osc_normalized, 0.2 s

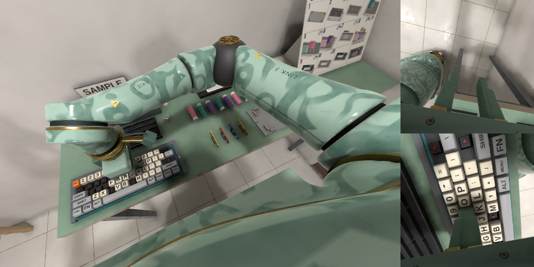R 368 96 42, 0 0 -100, -100 0 0, 0. L 339 452 121, 0 0 -100, 100 1 0, 30. Base. Head -24 60. Camera 177 -27 440, 46 -20 -87, -40 -92 0

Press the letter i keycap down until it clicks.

[0.006, -0.002, 0.043, 0.000, 0.000, 0.000, 1.00, 0.000, 0.000, 0.000, 0.000, 0.000, 0.000, 0.45, 0.000, 0.000, 0.000, 0.000, 0.000]
